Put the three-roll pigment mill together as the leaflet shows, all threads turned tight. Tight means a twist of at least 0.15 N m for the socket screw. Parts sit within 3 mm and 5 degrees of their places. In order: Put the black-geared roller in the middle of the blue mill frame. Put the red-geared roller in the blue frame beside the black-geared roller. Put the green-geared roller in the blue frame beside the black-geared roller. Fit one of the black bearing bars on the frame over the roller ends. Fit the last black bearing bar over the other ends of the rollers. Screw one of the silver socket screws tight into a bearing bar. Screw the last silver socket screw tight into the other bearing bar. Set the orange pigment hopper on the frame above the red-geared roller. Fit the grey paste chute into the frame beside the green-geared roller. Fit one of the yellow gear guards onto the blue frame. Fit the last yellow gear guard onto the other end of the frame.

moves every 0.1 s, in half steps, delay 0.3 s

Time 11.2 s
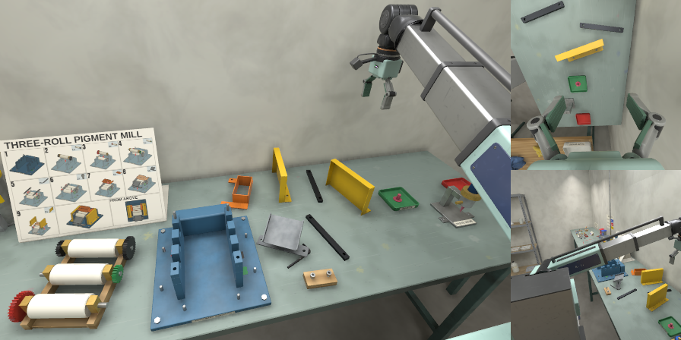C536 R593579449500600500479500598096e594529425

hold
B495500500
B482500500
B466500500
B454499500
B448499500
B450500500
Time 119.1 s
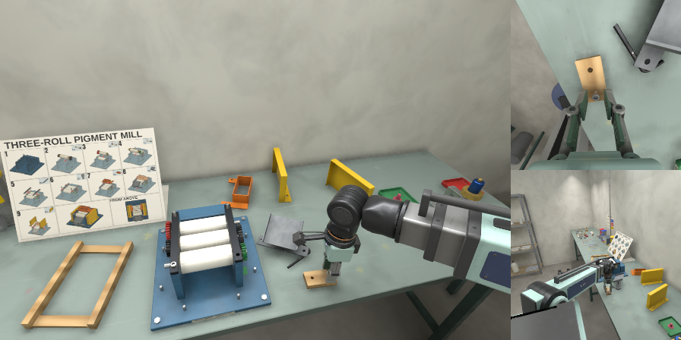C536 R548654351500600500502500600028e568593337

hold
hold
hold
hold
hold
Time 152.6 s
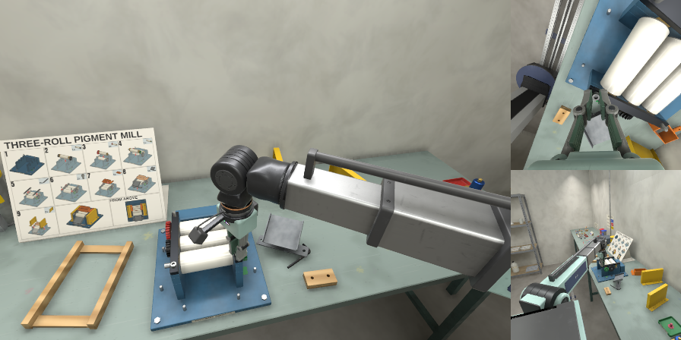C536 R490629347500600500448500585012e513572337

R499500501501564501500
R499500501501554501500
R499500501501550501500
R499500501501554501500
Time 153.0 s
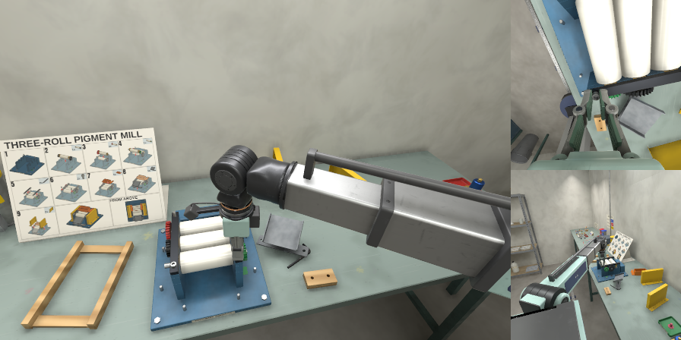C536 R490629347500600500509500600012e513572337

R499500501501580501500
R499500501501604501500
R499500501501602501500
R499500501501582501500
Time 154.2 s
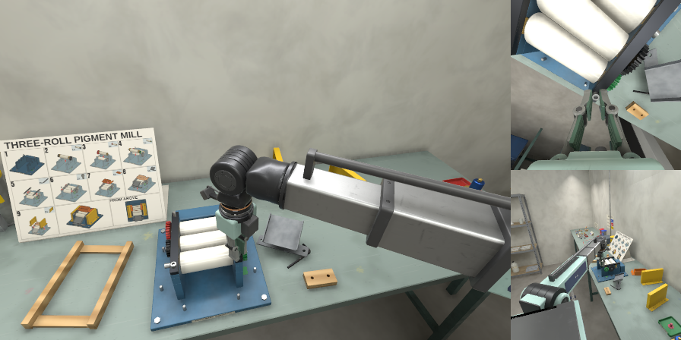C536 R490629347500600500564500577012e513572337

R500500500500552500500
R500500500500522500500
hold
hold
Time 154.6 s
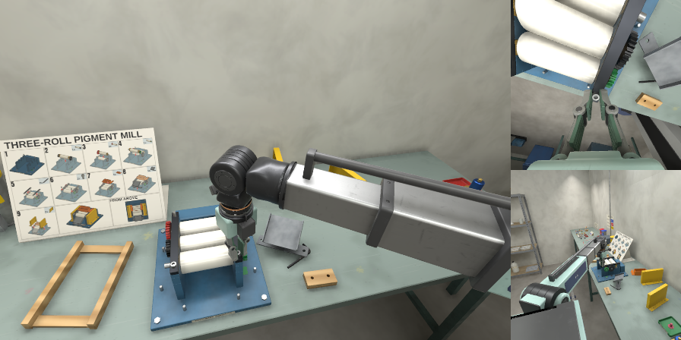C536 R490629347500600500587500550012e513572337

hold
R500500500500500500510
R500500500500500500509
hold
hold
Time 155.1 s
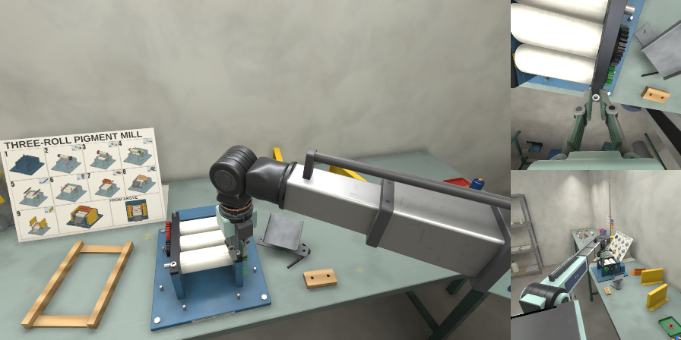C536 R490629347500600500589500545012e513572337

hold
hold
hold
hold
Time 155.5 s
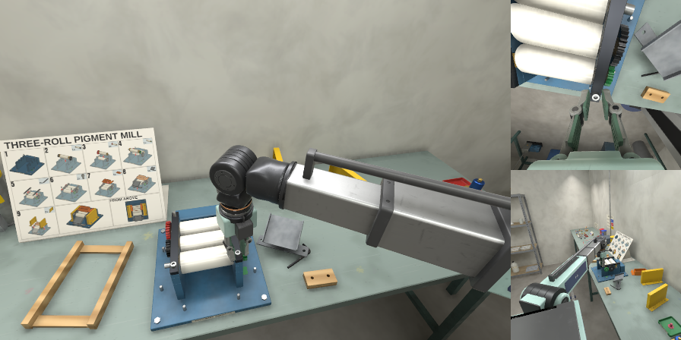C536 R490629347500600500589500545021e513572337

R501482501
R500464506500502500500
R500452518500504500500
R501452538500508500500
R500460569500512500500
R500468599500518500500
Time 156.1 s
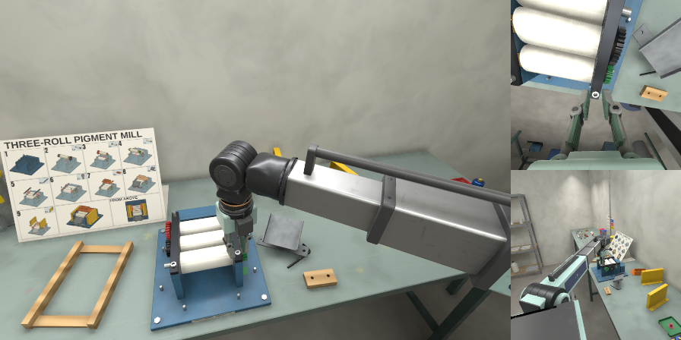C536 R490624348500600500590500544021e513568338

R500480620500522500500
R499492633500524500500
R499502636500526500500
R501510637500526500540
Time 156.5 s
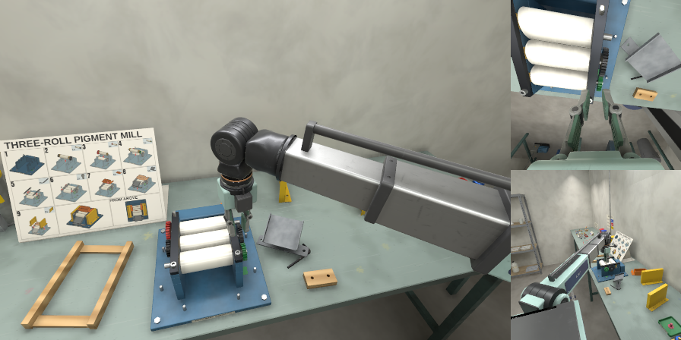C536 R490618362500600500593500536021e512563350

R499518636500526500540
R501524635501524499540
R501530635501524499540
R501536632503524500531
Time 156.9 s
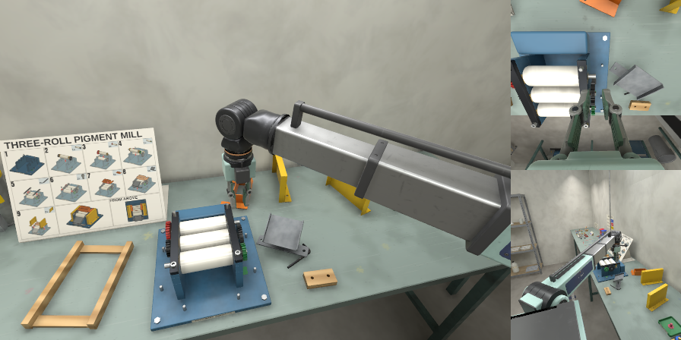C536 R490619384500600499598500522024e511564371

R499542630501524501500
R499550628501524501500
R500560623500522500500
R501566619500522500500
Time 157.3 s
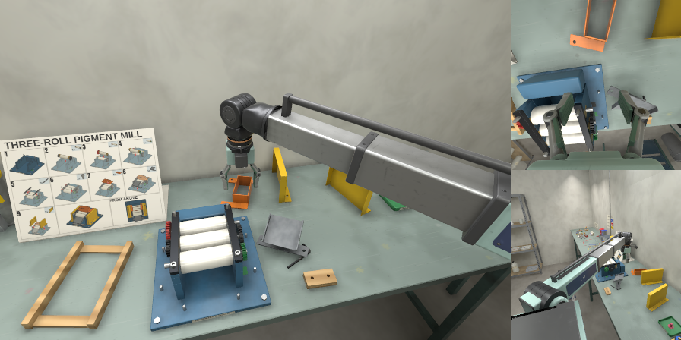C536 R490625406500600500600500508074e509569391

R502568609500520500500
R501568595500518500500
R500558572500514500500
R499544550
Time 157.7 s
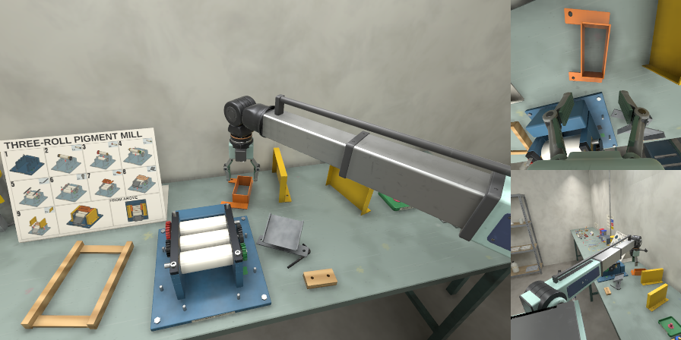C536 R490635426500600500600500495074e508578409

R499526528503504500500
R501512514
hold
hold
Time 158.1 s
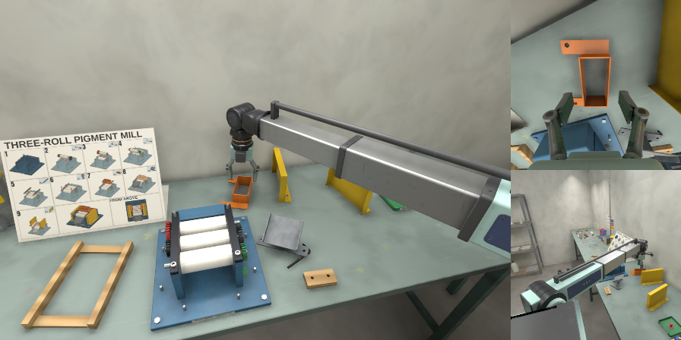C536 R490643436500600499599500489075e508585419

hold
R500514497500502500500
R498528496500504500500
R498540496
R499542499
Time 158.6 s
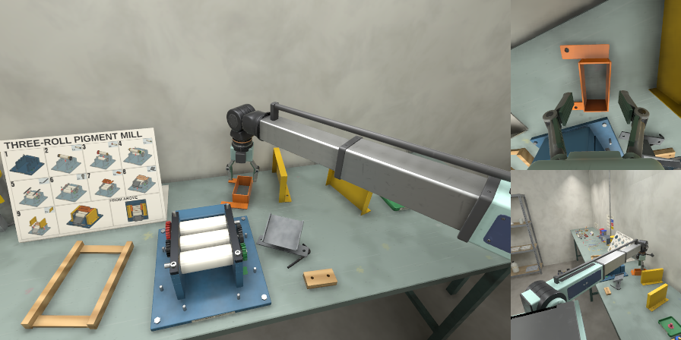C536 R490644437500600500599500489074e508586419

R500540500
R500534500
R500524500
hold
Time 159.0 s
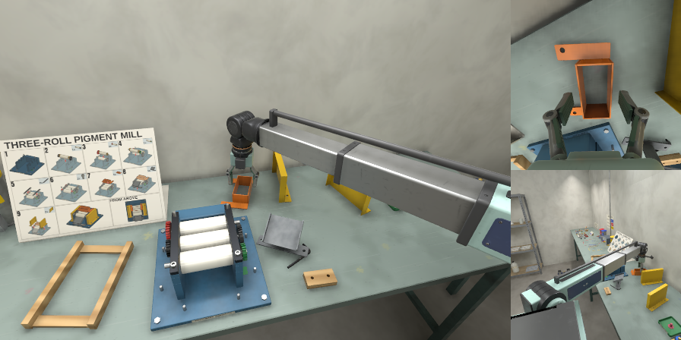C536 R490651436500600500599500487075e507592419

hold
hold
R500500500500500500476
hold
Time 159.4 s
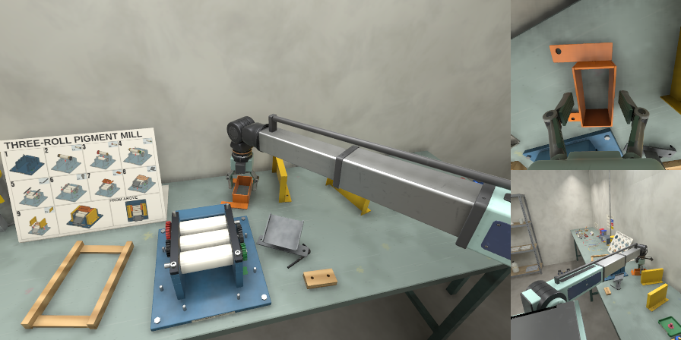C536 R490654436500600500599500487075e507595419

hold
hold
hold
hold
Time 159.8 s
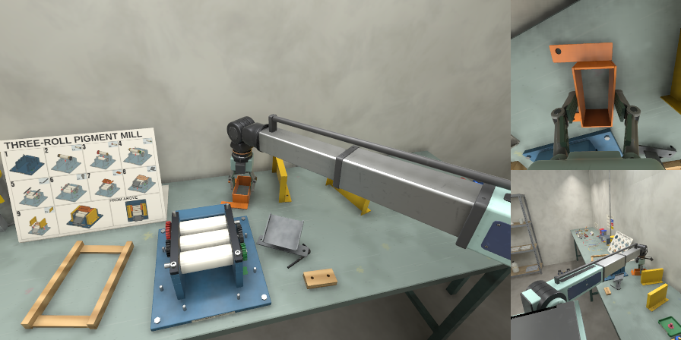C536 R490654436500600500599500487055e507594419

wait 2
R500480500
R499458499500502500500
R497428489500506500500
R491408474500514500500
R484396451500524500500
R476394431500536500500
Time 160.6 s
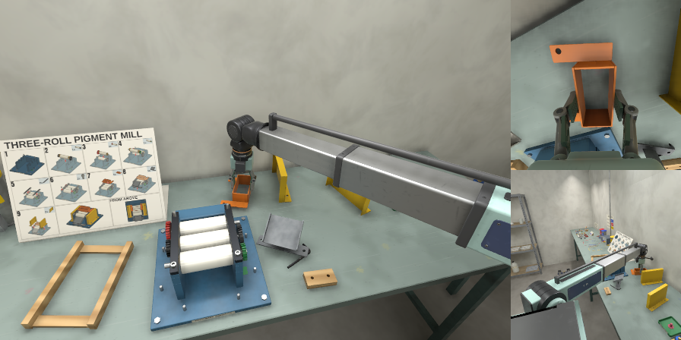C536 R490650436500600500599500487055e507590418

R469398414500544500500
R466404403500550500500
R466410397500554500500
R464414393499556501500
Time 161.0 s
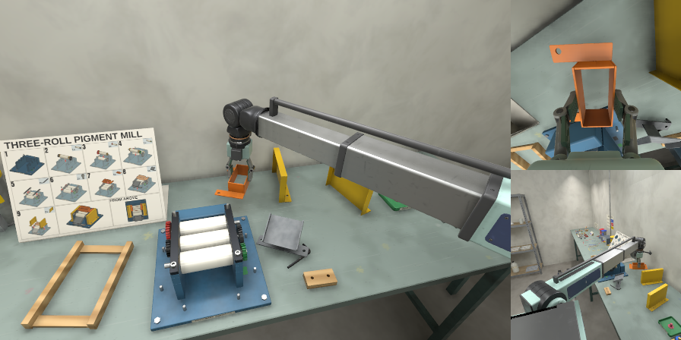C536 R487633428500600501596500472055e505574409

R462420389499558501500
R461426388499560501500
R459438381499562499500
R459450378499564499500
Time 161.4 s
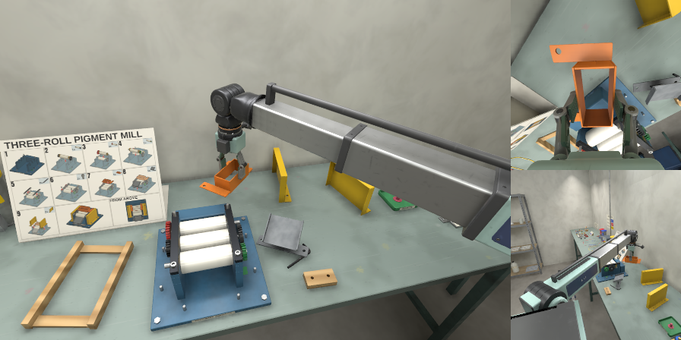C536 R481618411500600501583501444055e500562393

R459476378499564499500
R459500381500562500500
R463530392500558500500
R468550407500550500500
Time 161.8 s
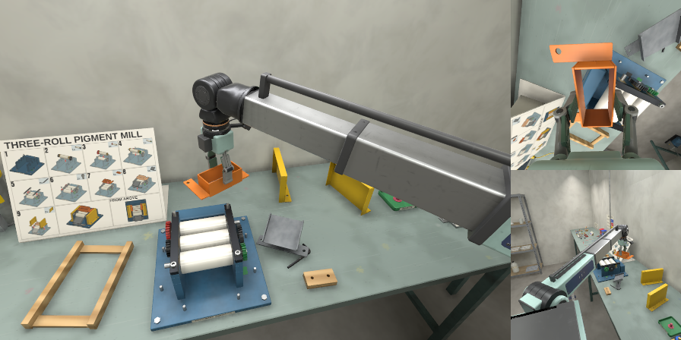C536 R474608392500600500558500419055e494554376

R478554432500538500500
R485548454499524501500
R493530475499514501500
hold
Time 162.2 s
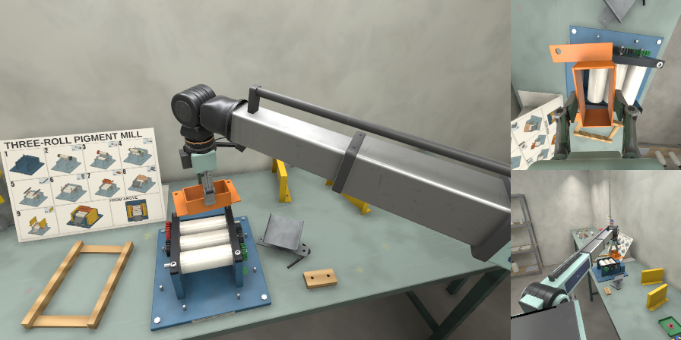C536 R468613374501600500530500405055e490559361

R498504496500502500500
hold
hold
hold
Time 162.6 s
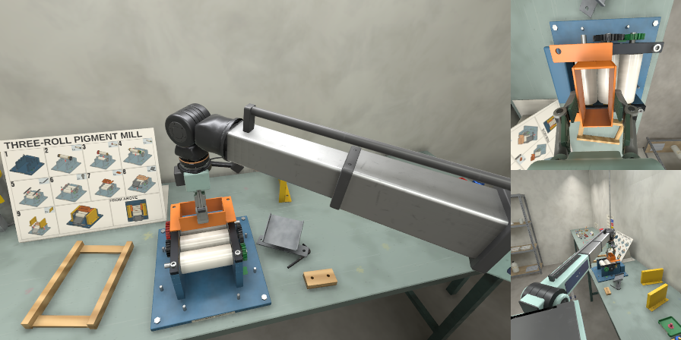C536 R467618370500600500522500402055e489563358

R500502500
R500506497
R498510496
R498512496
R499514499
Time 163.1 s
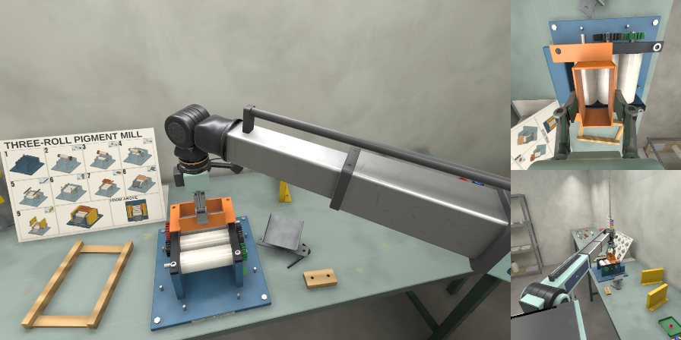C536 R467618370500600500522500402055e489563358

R500514500
R500514500
R500514500
R500514500
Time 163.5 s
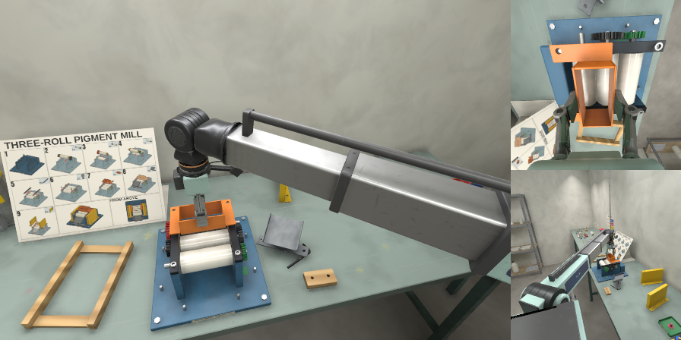C536 R467620369500600500522500402055e489565358

R500514500
R500512500
hold
hold
